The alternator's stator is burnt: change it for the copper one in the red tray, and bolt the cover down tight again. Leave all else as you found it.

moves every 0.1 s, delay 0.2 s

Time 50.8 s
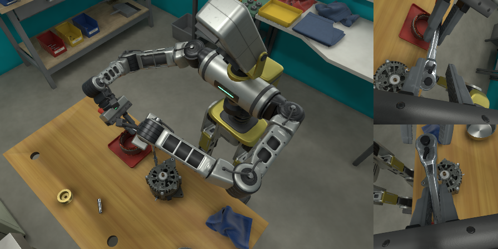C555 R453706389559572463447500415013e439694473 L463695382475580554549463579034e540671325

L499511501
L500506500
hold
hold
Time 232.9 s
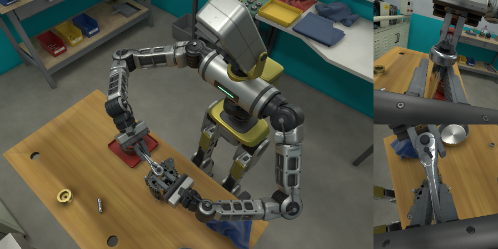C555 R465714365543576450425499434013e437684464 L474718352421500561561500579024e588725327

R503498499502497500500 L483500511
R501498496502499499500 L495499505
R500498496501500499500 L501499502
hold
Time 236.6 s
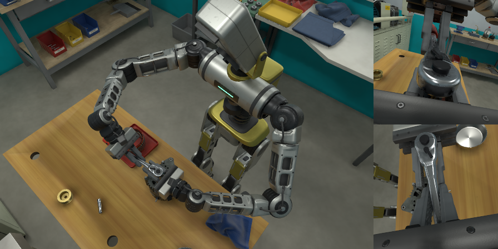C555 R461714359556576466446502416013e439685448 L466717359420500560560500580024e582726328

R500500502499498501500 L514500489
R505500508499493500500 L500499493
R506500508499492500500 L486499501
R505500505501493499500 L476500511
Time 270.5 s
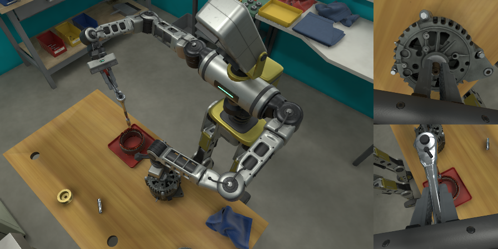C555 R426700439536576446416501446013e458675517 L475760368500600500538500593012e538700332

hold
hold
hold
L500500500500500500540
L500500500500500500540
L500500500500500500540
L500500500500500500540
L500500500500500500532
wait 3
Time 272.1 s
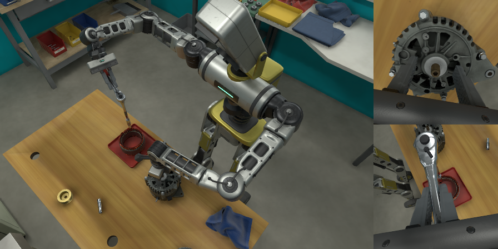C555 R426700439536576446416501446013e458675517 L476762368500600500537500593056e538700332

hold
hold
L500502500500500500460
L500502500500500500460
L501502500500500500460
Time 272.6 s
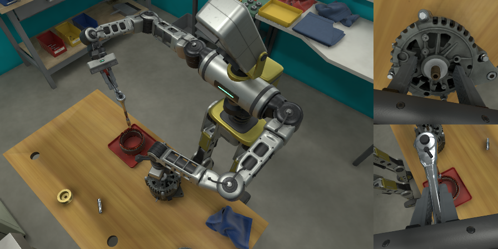C555 R426700439536576446416501446013e458675517 L476763368500600500538500593056e538701332

L501502500500499500490
L501502500500499500490
L501502500500499500490
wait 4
L501498500
L501496500
L501495500
hold
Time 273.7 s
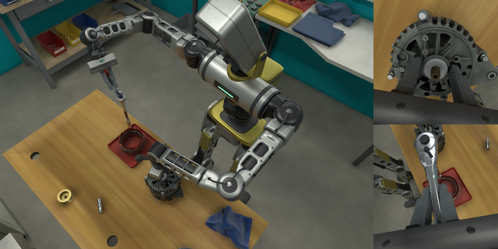C555 R426700439536576446416501446013e458675517 L476763368500600500538500593043e538701332

hold
hold
L500500500
L500501500
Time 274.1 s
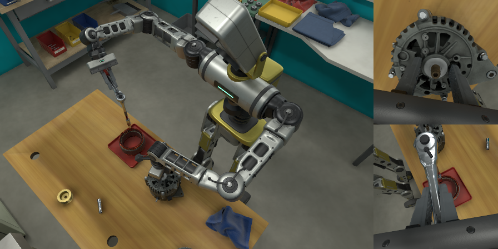C555 R426700439536576446416501446013e458675517 L476762368500600500538500592043e538701332

hold
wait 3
L500501500500499500511
hold
hold
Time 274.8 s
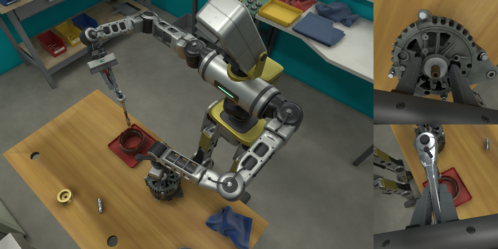C555 R426700439536576446416501446013e458675517 L476762368500600500538500592043e538701332

hold
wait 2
L502491500500499500500
L504483500500498500500
L512485500500493500500
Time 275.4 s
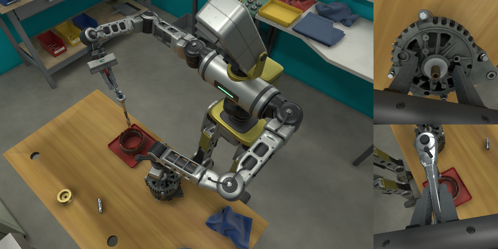C555 R426700439536576446416501446013e458675517 L476763368500600500537500593054e538701332

L521492501500487500500
L528498501500483500500
L529500501500481500500
L528500501500482499500
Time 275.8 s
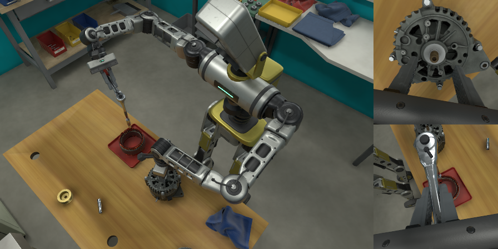C555 R426700439536576446416501446013e458675517 L481757369499600500527500596054e541699329

L526500502500484499500
L519504501500488500500
L511508500500493500500
L504507501
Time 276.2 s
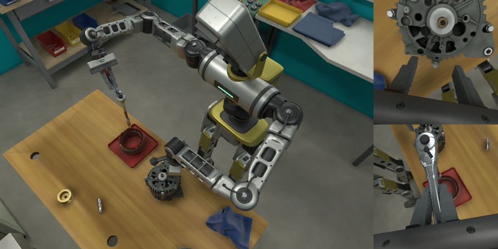C555 R426700439536576446416501446013e458675517 L493757369500600500501500600054e549701324

hold
L500500500
hold
hold
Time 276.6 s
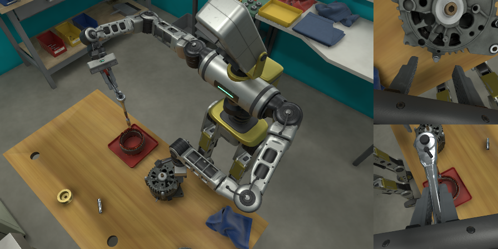C555 R426700439536576446416501446013e458675517 L495760370500600500495500600054e551703323

hold
L500507500500499500478
L500513500
L500516500
L500516500
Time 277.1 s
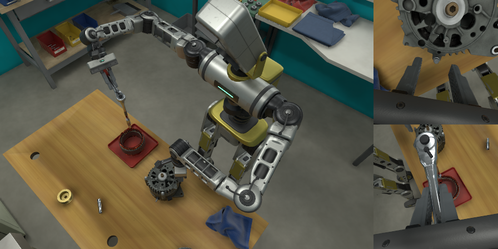C555 R426700439536576446416501446013e458675517 L495762370500600500494500600032e551704324

L501516500
L500515500
L500514500
L500512500
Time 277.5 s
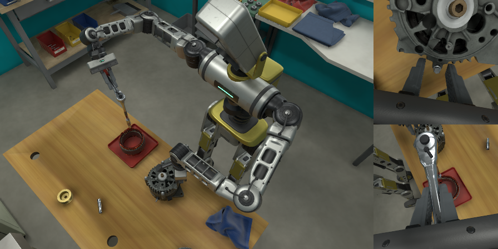C555 R426700439536576446416501446013e458675517 L495768369500600500494500600032e552707325

L500507500
hold
hold
L501500500500499500468
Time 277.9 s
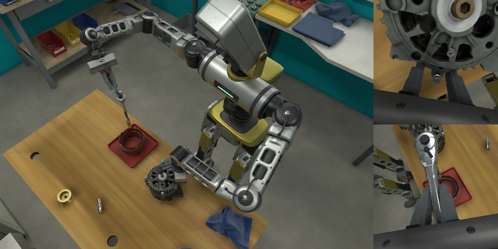C555 R426700439536576446416501446013e458675517 L495773369500600500494500600032e552709326

hold
L500499500500500500500
hold
hold
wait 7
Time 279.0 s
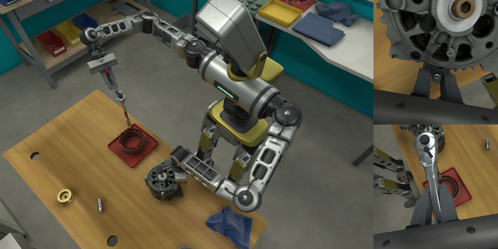C555 R426700439536576446416501446013e458675517 L495773369500600500493500600014e552709326

hold
L500497500
L500496500
L500495500
L500495500
hold
L500497500
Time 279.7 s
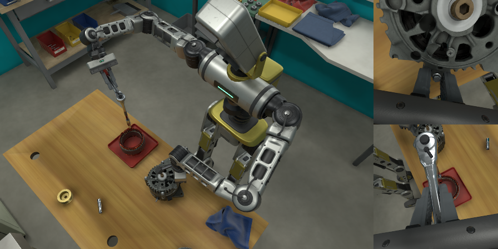C555 R426701439536576446416501446013e458675517 L495772369501600500493500600014e551708326

hold
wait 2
L500497500500500502500
L500496500500500503500
L499495500
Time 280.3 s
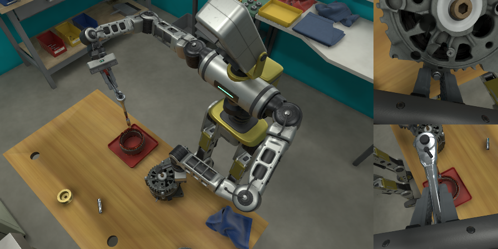C555 R426701439536576446416501446013e458675517 L495771370501600500494500600014e552708326

L499494500
L499494500
hold
L500495500
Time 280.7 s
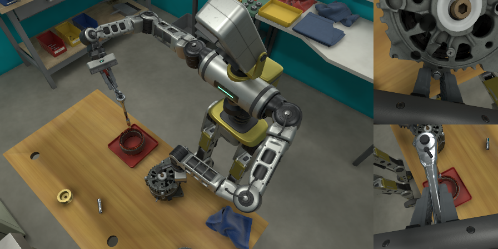C555 R426701439536576446416501446013e458675517 L495770370501600501494499600014e552708325

hold
hold
hold
hold
L499492500500500503500
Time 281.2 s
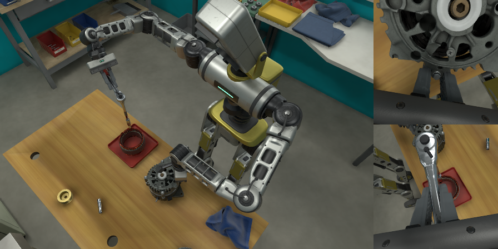C555 R426701439536576446416501446013e458675517 L495769370500600500493500600014e552708325

L499485500500500504500
L499477500
L500472500
L500466500
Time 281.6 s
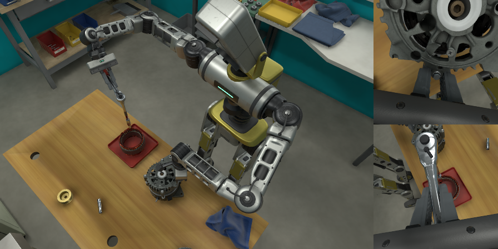C555 R426701439536576446416501446013e458675517 L495766369497600500493500600014e552706324

L500465499
L501471497
L502479491
L505488475
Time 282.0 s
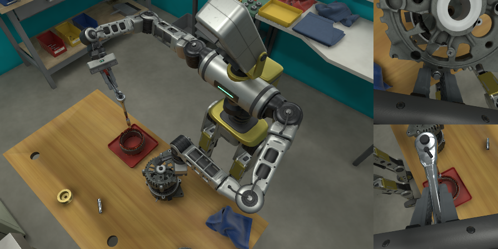C555 R426701439536576446416501446013e458675517 L495752369497600500494500600014e551701322

L509495459
L511498450
L511498448499499502500
L511498448
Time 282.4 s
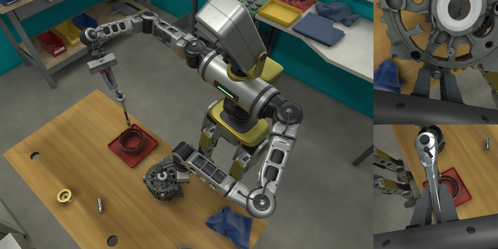C555 R426701439536576446416501446013e458675517 L497748359498600500494500600014e558697318

L511499448
L511501448
L511506451
L508521463
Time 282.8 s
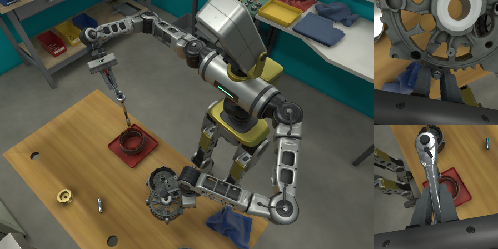C555 R426700439536576446416501446013e458675517 L503748334497600500493500600014e572694312

L505537477
L502548489
L500551497
L500550501
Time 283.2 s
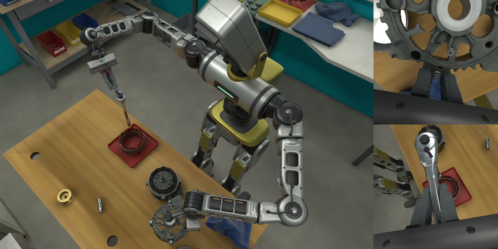C555 R426701439536576446416501446013e458675517 L506760319497600500493500600014e579696312

L499547502
L499538502
L499527502
L499518501
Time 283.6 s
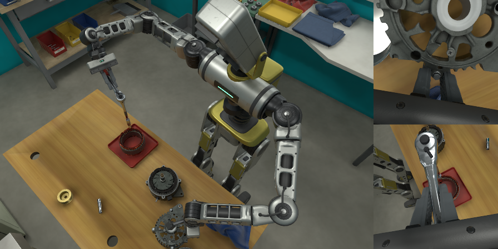C555 R426700439536576446416501446013e458675517 L506782319498600500493500600014e577705315

L499513501
L500506501
L500500500500500502500
L500498500
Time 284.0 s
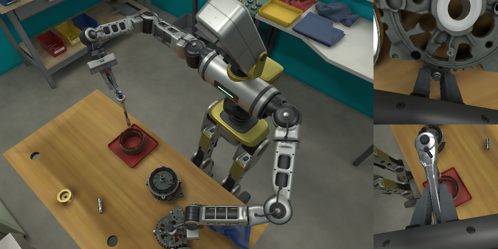C555 R426700439536576446416501446013e458675517 L506791319497600499493500600014e575710317

hold
hold
hold
hold
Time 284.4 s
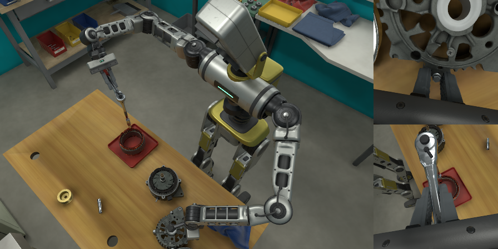C555 R426701439536576446416501446013e458675517 L506791319496600500493500600014e576710317

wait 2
L499499500499501501500
hold
L500499500500500501500
hold
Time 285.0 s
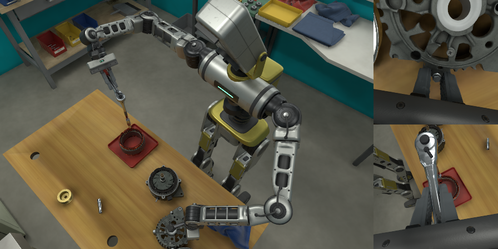C555 R426700439536576446416501446013e458675517 L506791319497600499493501600014e576710318

hold
hold
L500500500500500500518
hold
hold
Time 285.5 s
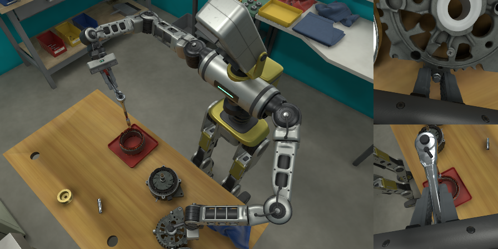C555 R426701439536576446416501446013e458675517 L506791319497600499493501600014e575710318

hold
hold
hold
hold
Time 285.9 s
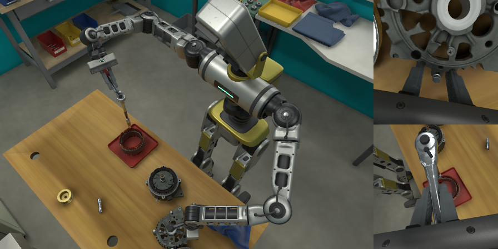C555 R426701439536576446416501446013e458675517 L506791319497600499493501600032e575710318

hold
L501501500
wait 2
L500500500
hold
L500498500
L500490500
L500480500
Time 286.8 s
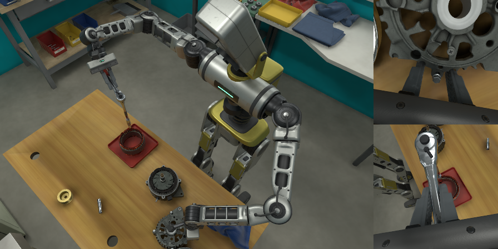C555 R426700439536576446416501446013e458675517 L506791319497600499493501600032e575710318

L500470500
L499463502
L495457506500500502500e503479491
L492455512499500503500e501479492
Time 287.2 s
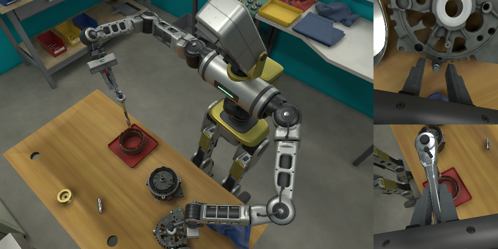C555 R426700439536576446416501446013e458675517 L506783319497600499493501600032e577707316

L489454517499500504500e498484495
L485454521500501505500
L481459527500501506500
L477465534499500506500
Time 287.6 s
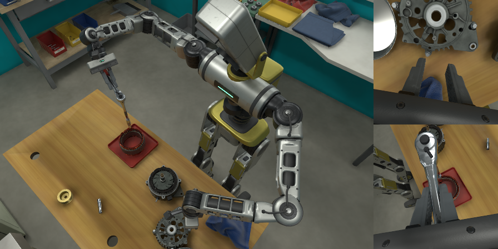C555 R426700439536576446416501446013e458675517 L503764324492600498493501600032e578699313

L473474539499500506500
L471481542500500507500
L470486544500501507500
L471488544499501506500
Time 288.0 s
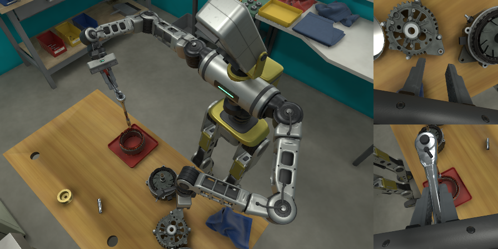C555 R426700439536576446416501446013e458675517 L493748338483599497494502600032e569695313

L472490543499500506500
L473491539500500506500
L480493530500500505500
L487495520
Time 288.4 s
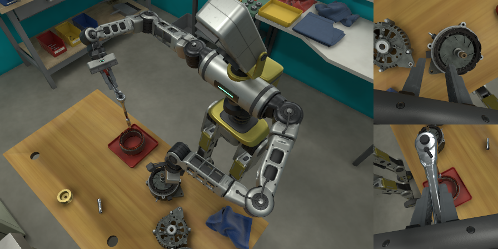C555 R426701439536576446416501446013e458675517 L480743357474596496494503600032e554696319

L494498509
L498499502500501501500
hold
L501500500
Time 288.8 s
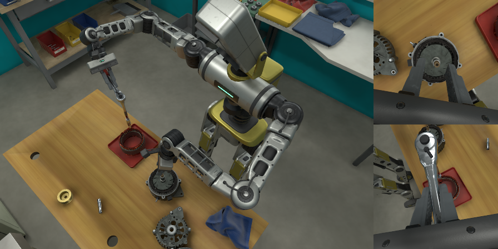C555 R426700439536576446416501446013e458675517 L474741366470595496494503600032e546696324

hold
L501503501500500497500
L501507501501500494500
L502511502501500490500
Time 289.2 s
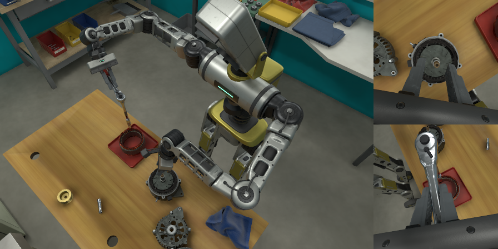C555 R426700439536576446416501446013e458675517 L474741366469595496495503600032e547696324

L504515502502500487500
L503519503502500485500
L503523503502500485500
L503526503501500489500
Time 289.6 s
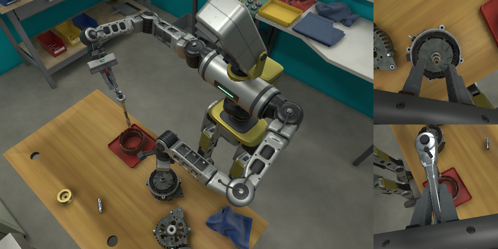C555 R426700439536576446416501446013e458675517 L475745367483598498495501600032e543697327

L502528501501500494500
L501523500
L501516500
L500508500
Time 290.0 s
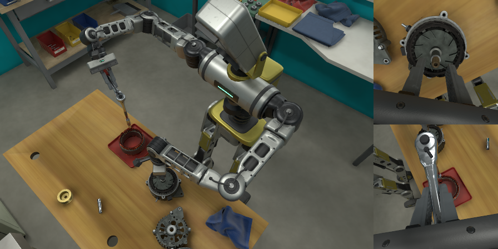C555 R426700439536576446416501446013e458675517 L476756368500600500495500600032e538701332

hold
hold
hold
L501500500500500500468
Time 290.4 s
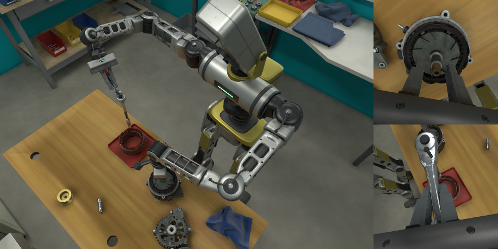C555 R426700439536576446416501446013e458675517 L476761368500600500495500600032e539703333

hold
hold
hold
hold
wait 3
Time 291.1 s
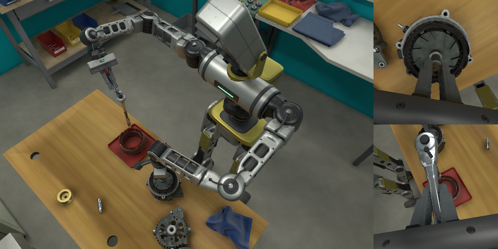C555 R426700439536576446416501446013e458675517 L476761368500600500495500600012e539703333

hold
hold
L500496500
L500492500
L500488500
L499485500
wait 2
